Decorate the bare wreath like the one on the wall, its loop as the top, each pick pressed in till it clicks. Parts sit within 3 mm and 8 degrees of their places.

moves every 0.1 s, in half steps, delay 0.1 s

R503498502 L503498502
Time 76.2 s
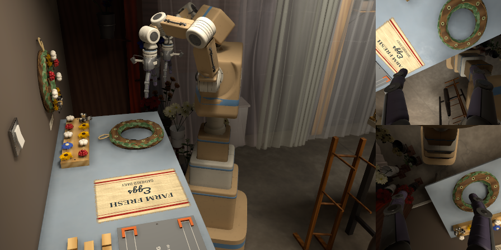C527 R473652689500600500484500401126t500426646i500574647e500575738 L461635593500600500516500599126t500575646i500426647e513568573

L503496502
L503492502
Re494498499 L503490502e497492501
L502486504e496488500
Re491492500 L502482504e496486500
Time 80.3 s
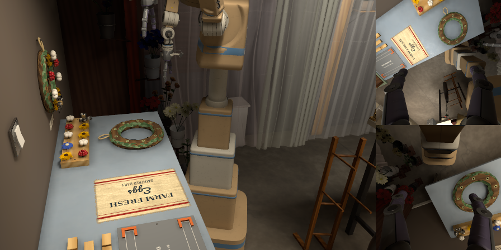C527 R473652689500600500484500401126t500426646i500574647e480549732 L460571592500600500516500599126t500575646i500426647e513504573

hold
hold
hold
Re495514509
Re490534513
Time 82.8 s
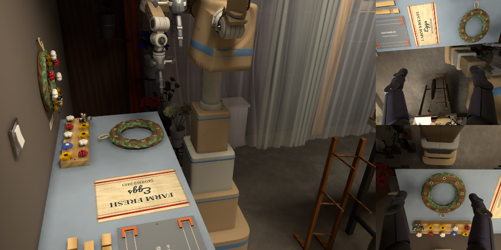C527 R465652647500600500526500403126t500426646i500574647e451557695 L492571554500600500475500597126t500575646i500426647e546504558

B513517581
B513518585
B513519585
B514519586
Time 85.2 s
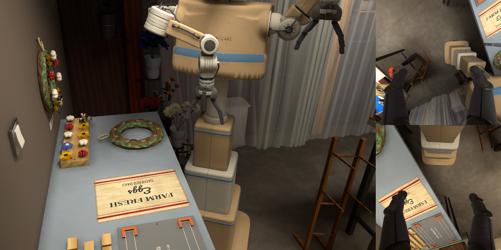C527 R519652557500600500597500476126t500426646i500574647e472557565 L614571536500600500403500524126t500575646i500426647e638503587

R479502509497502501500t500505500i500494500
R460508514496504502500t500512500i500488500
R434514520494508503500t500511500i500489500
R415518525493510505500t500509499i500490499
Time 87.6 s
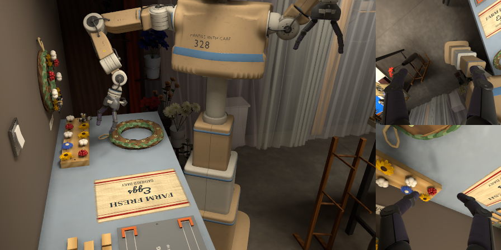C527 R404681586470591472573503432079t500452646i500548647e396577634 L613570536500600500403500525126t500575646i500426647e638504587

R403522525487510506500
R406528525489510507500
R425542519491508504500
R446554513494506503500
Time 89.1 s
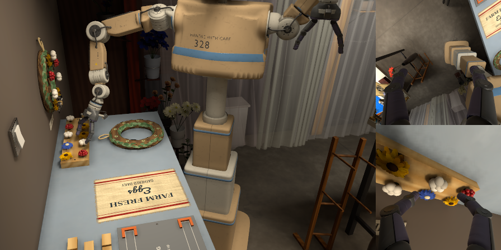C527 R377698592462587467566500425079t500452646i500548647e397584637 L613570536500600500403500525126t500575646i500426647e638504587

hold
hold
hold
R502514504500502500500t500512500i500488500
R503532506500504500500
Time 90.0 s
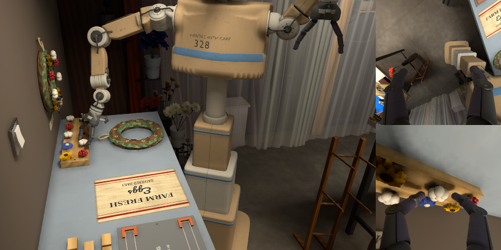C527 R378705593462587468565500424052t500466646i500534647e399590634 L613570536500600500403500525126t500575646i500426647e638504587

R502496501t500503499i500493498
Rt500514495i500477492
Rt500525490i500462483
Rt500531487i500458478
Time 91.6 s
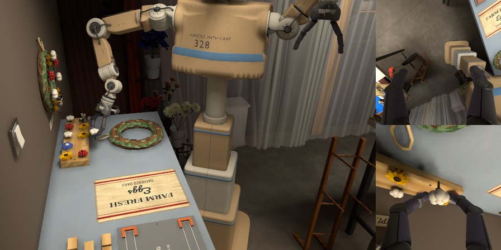C527 R394692596462587468565500424037t500473645i500527646e397582641 L613570536500600500403500525126t500575646i500426647e638504586

R606498521
R599498519e520558486
R584498518e527568490
R572498515e534574485
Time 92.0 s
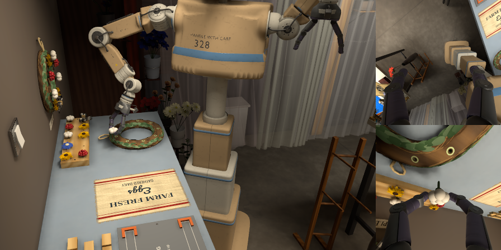C527 R416692600462587468565500424037t500473645i500527646e399591638 L613570536500600500403500525126t500575646i500426647e638504586

R565498511497500501500e545588477
R561500507497498498500e555588508
R538502506497500501500e554572558
R531502502497500501500e560562594
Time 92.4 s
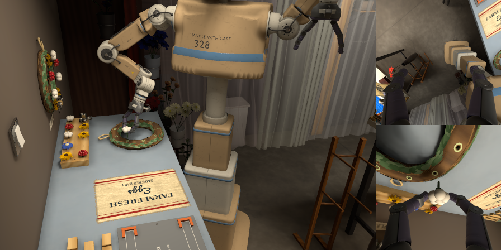C527 R431692603464587468565499424037t500473645i500527646e408608637 L613570536500600500403500525126t500575646i500426647e638504586

R522498506e572550612
R514496508498500503500e572540600
R511496509499500506500e571532577
R516498504e567526556
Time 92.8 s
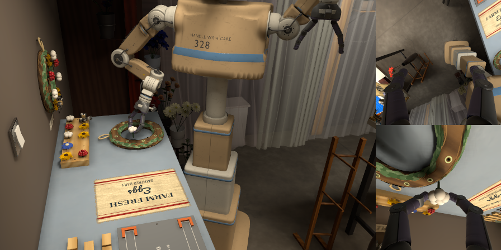C527 R436693604464587468565499424037t500473645i500527646e421618658 L613570536500600500403500525126t500575646i500426647e638504587

R520498505e564522545
R535500508e578526544
R551502511e601528546
R546504512e587518533
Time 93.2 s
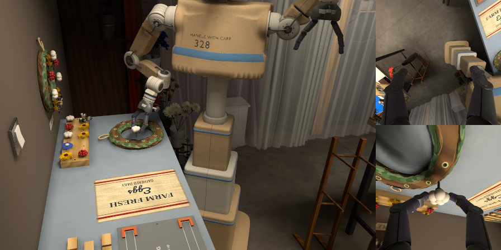C527 R441693605462587468565500424037t500473645i500527646e436624669 L613571536500600500403500525126t500575646i500426647e638504586

R530510508e552508518
R514510503e524502507
hold
hold
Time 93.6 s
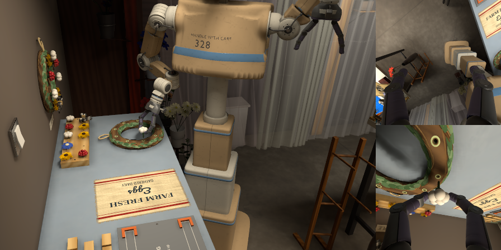C527 R449695607462586468565500424037t500473645i500527646e448626674 L614571536500600500403500525126t500575646i500426647e638504586

hold
hold
hold
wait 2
R498500503
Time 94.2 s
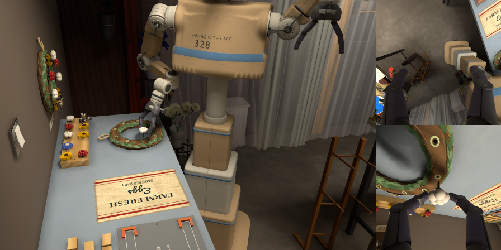C527 R448695607462586467565500424037t500473645i500527646e448626674 L614571536500600500403500525126t500575646i500426647e638504586

R495500504500502500500
hold
R499498502500500500500
hold
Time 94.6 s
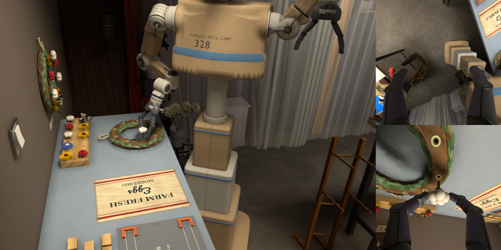C527 R448695607462587468564500423037t500473645i500527646e448626674 L614570536500600500403500525126t500575646i500426647e638504586

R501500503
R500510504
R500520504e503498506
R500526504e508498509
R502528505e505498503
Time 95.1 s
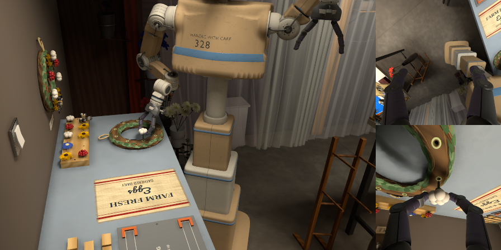C527 R448697608461586468564500423037t500473645i500527646e448626675 L614571536500600500403500525126t500575646i500426647e638504586

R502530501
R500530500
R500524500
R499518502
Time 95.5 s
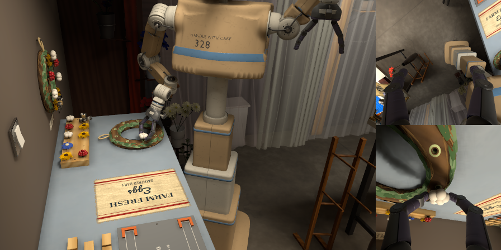C527 R448704608461586468564500423036t500474645i500527646e448626674 L614570536500600500403500525126t500575646i500426647e638504586

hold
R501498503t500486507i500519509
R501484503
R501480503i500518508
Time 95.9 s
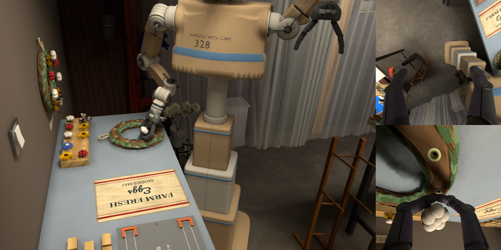C527 R448706608461586468564500423000t500490640i500503639e448626674 L614571536500600500403500525126t500575646i500426647e638504586

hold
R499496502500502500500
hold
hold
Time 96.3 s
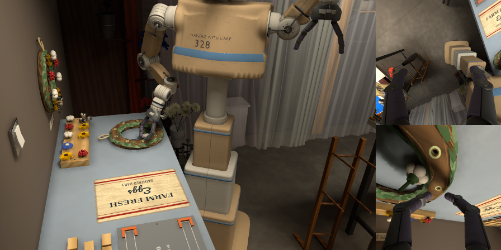C527 R448704608462587468564500423026t500478646i500521646e448626675 L614571536500600500403500525126t500575646i500426647e638504586

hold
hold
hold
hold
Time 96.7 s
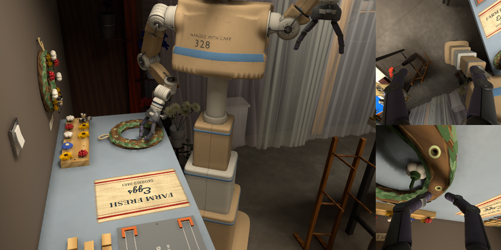C527 R448704608461587468564500423027t500478646i500521646e448626674 L614571536500600500403500525126t500575646i500426647e638504586

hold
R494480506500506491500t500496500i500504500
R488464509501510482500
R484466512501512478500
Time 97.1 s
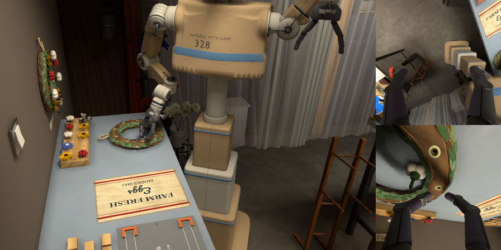C527 R448703608463588469562499422028t500477646i500522646e447625675 L614571536500600500403500525126t500575646i500426647e638504586

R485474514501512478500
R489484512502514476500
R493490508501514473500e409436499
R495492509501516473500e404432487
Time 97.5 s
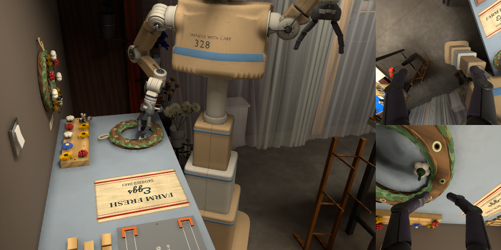C527 R445697610475593473554490416034t500474646i500525646e434617678 L613570536500600500403500525126t500575646i500426647e638504586

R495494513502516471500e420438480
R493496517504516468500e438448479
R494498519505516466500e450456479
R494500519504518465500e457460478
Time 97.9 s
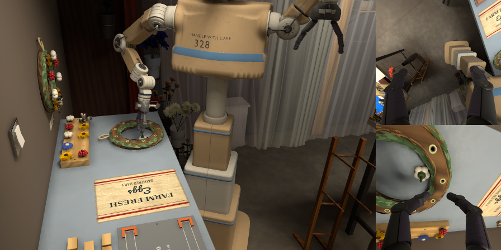C527 R444696612491597476541482411034t500474646i500525646e418605674 L613570536500600500403500525126t500575646i500426647e638503586

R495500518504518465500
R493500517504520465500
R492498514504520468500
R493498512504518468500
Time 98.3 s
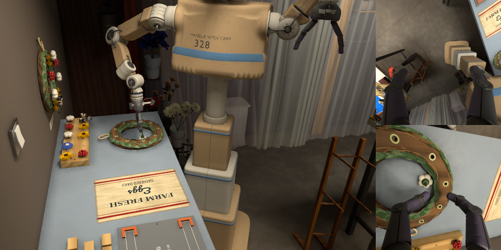C527 R443697615511597479523477406034t500474646i500525646e410597671 L613570536500600500403500525126t500575646i500426647e638504586

R492498514502518469500
R492500514502518469500
R492500514503518467500
R493498512503518467500
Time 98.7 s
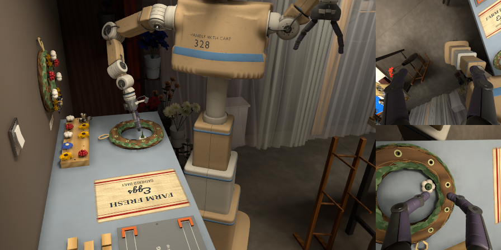C527 R441697618530593479505476403034t500474646i500525646e407592670 L613570536500600500403500525126t500575646i500426647e638504586

R495498513502518469500
R495500513502518469500
R492500514503518470500
R494500515503518470500
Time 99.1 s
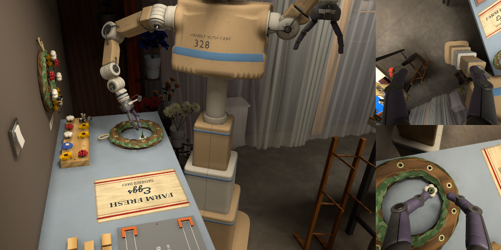C527 R440697620548584475486480403034t500474646i500525646e407592669 L613570536500600500403500525126t500575646i500426647e638504586

R496500516502518469500
R495502513502518469500
R496506511503518470500
R499514511503516470500
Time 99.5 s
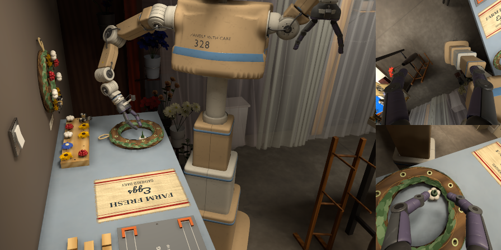C527 R438697623562572469469487406034t500474646i500525646e409597668 L613570536500600500403500525126t500575646i500426647e638504586

R504524509501516473500
R504528505501514478500
R508528502502512480500
R504518500502508488500
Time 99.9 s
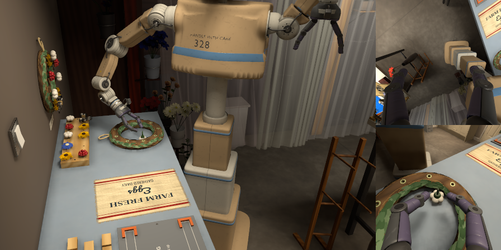C527 R439702624572558462456496410034t500474646i500525646e412608660 L613570536500600500403500525126t500575646i500426647e638504586

hold
R501500503501500498500
hold
hold
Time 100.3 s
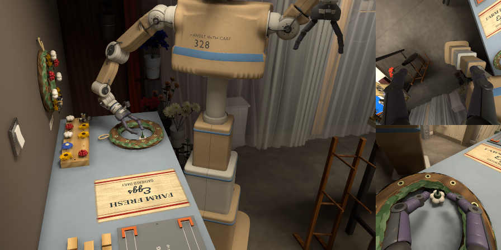C527 R439704624574554460453500412034t500474646i500525646e414612654 L613570536500600500403500525126t500575646i500426647e638504586

hold
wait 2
R503496502
hold
hold
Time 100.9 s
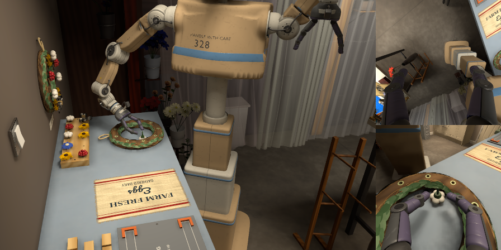C527 R439704624574554461453500412034t500474646i500525646e414612654 L613570536500600500403500525126t500575646i500426647e638504586

hold
R511504497t500505500i500495500
R521510491
R524512490t500505500i500495500
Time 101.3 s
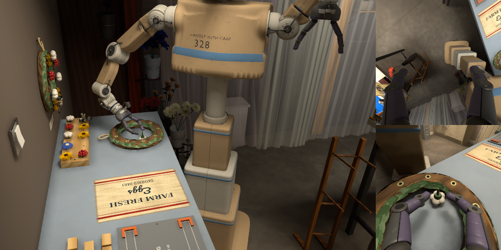C527 R441705623574554461453500412030t500477646i500523646e414613654 L613570536500600500403500525126t500575646i500426647e638504586

R519510495t500505500i500495500
R511504497t500505500i500495500
R504500500t500505500i500495500
Rt500505500i500495500
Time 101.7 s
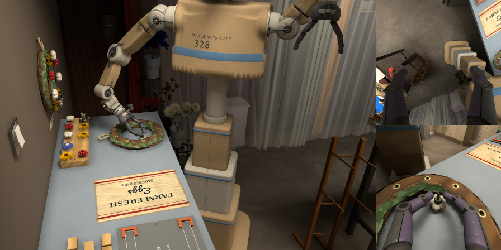C527 R444707622574554461453500412017t500483646i500517647e416615653 L613570536500600500403500525126t500575646i500426647e638504586

Rt500505500i500495500
Rt500505500i500495500
R503494502501500503500t500505500i500495500
R505478503504500509500t500505500i500495500
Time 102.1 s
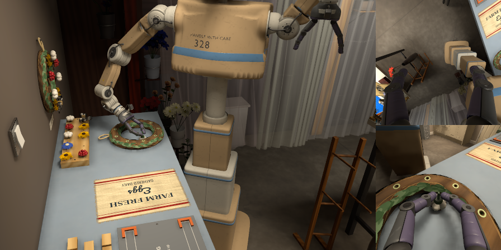C527 R444707622574554461453500412006t500489646i500511647e416615654 L613570536500600500403500525126t500575646i500426647e638504586

R502458501508500518500t500501500i500499500e485440583
R495442497513498526500t500510495i500483492
R493438489514498528500t500521488i500468480
R488454477515500531500t500528482i500460470
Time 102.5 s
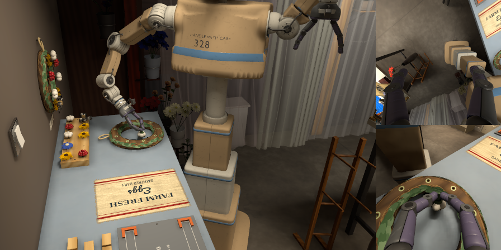C527 R443699622565567466454500411000t500492646i500509646e413604668 L613570536500600500403500525126t500575646i500426647e638503586

R483472470514500533500i500461472
R480488466515498531500
R479498468516498532500i500466475
R478500467517498535500t500499503i500501503
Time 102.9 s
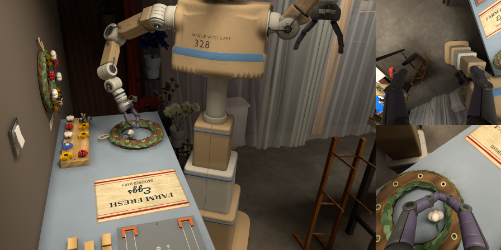C527 R438695615548584475455499411000t500496644i500504644e409594671 L613570536500600500403500525126t500575646i500426647e638503586

R478500469517500535500i500500503
R478500469515500534500t500504498i500493497
R478502469516498532500t500519490i500473484
R476502470516498532500t500528481i500460470
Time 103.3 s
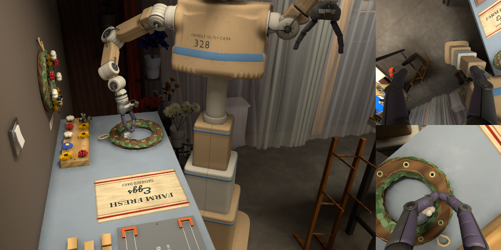C527 R433696608525596485456498410000t500494646i500506646e407597664 L613570536500600500403500525126t500575646i500426647e638503586

R486500480511500522500t500526484i500463474
Rt500518489i500472482
R501498503t500512493i500480489
Rt500505497i500490495
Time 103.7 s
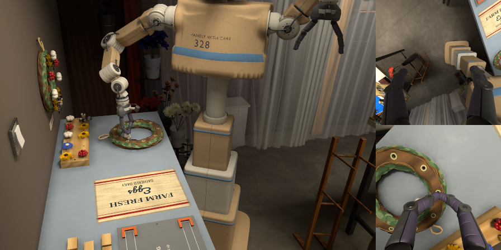C527 R430696605513599492456498410000t500495645i500505646e408603658 L613570536500600500403500525126t500575646i500426647e638503586

Rt500500499i500498499
Rt500500499
Ri500498499
R502498501496472502500t500497500i500503500
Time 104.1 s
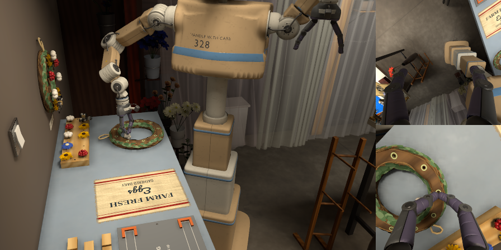C527 R430696605513599492456498410000t500492645i500506646e408603658 L613570536500600500403500525126t500575646i500426647e638503586

R502498501492434507500t500484501i500516501
R501496503489410507500t500474500i500527501
R501496503488404509500t500476500i500526501
R502498501486404508500
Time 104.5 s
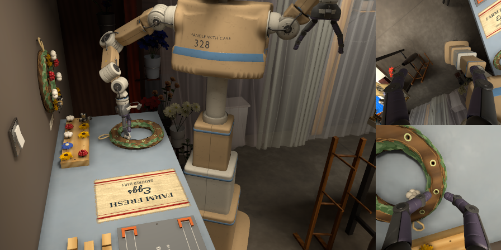C527 R430696605512599492504491400035t500472646i500524647e407601657 L613570536500600500403500525126t500575646i500426647e638503586

R502498501488402509500t500495500i500507499
R502496501489404507500t500499500i500502499
R501496503489404507500t500501500
R501498503488404509500i500499500
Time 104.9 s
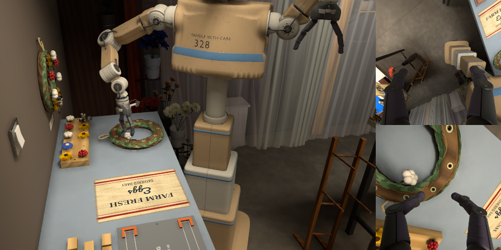C527 R430696605513599492568485428055t500464646i500535647e405599655 L613570536500600500403500525126t500575646i500426647e638503586

R502498501486404508500
R502496501486402508500t500501500
R501496503488402509500t500502500i500499500
R502498504488404509500
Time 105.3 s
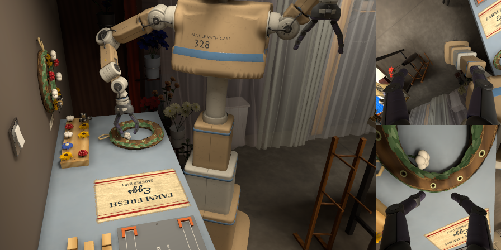C527 R430696605513599491599487492053t500465646i500534647e403597654 L613570536500600500403500525126t500575646i500426647e638503586

R502498501488406509500t500501500
R504500509494430515500
R508502523502462524500
R512504532505482532500
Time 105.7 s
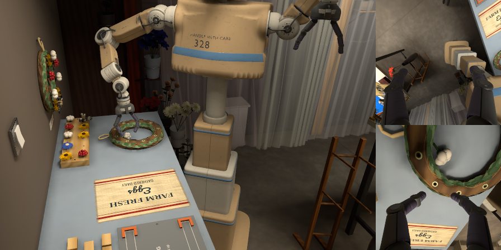C527 R430697606508599492588497548051t500466646i500534647e403596652 L613570536500600500403500525126t500575646i500426647e638503586

R514506533505488535500
R514506536505488535500
R513506535505488535500
R512506532505488535500
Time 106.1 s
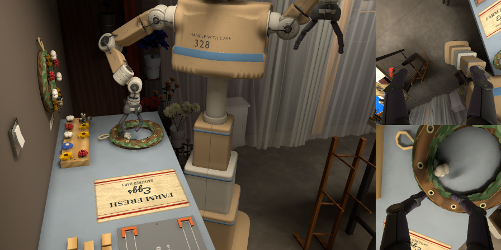C527 R432698613484599496581516557051t500466646i500534647e406602653 L613570536500600500403500525126t500575646i500426647e638503586

R512506532505488535500
R511508534505488535500
R508512534505488535500
R501520531505488532500
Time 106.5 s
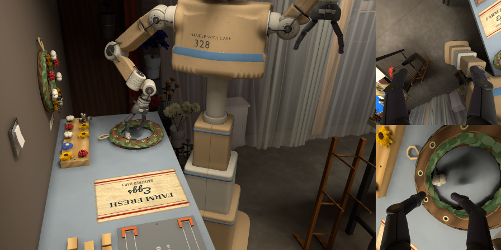C527 R433700620460592496569532565051t500466646i500534647e413611653 L613570536500600500403500525126t500575646i500426647e638503586

R490530522504488530500
R483532513503492523500
R483526506504494518500
R488514505503496511500
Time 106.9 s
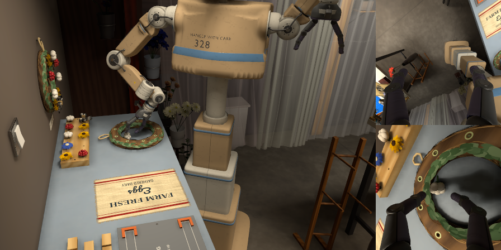C527 R431706623443582494556544570051t500466646i500534647e417618642 L613571536500600500403500525126t500575646i500426647e638503586

hold
R501500503
hold
hold
R495508502
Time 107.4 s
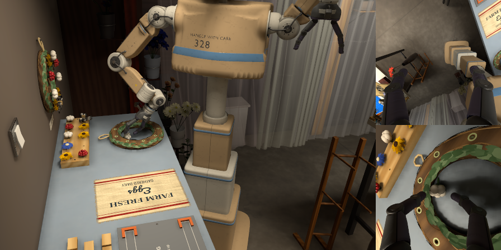C527 R429707623441580494554545571051t500466646i500534647e418619639 L613570536500600500403500525126t500575646i500426647e638503586

R487518502
R484520500
R486514501
R492508502
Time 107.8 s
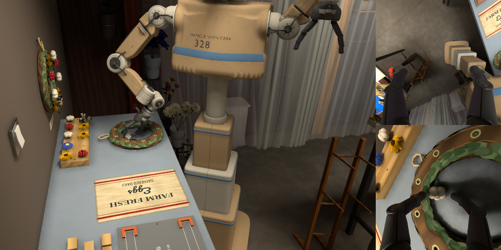C527 R427710623441580494554545571051t500466646i500534647e418619634 L613570536500600500403500525126t500575646i500426647e638503586

R496504502
hold
R499500502
hold
